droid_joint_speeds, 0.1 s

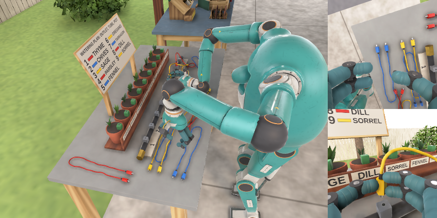R joints 82 40 -110 106 -7 -111 -139, 557 -212 98, 91 -41 -1, -41 -91 -1, 6, tips 0 -14 130, 12 9 131, -12 11 130. L joints 74 105 -55 114 -74 90 11, 369 418 231, 2 1 -100, 94 -34 2, 26, tips 0 22 129, 12 -21 130, -12 -21 130. Torso joints 475. Base. Camera 190 1028 933, 25 -72 -65, -96 -25 -8

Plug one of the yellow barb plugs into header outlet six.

[-0.05, -0.03, -0.02, -0.12, -0.02, 0.07, 0.04, 1.00, 0.000, 0.012, -0.008, 0.000, 0.000, 0.000, 0.000, 0.000, 0.000, 0.00, -0.01, 0.00, 0.00, 0.00, 0.00, 0.00, 0.79, 0.000, 0.000, 0.000, 0.000, 0.000, 0.000, 0.000, 0.000, 0.000, 0.000, 0.000, 0.000, 0.00]
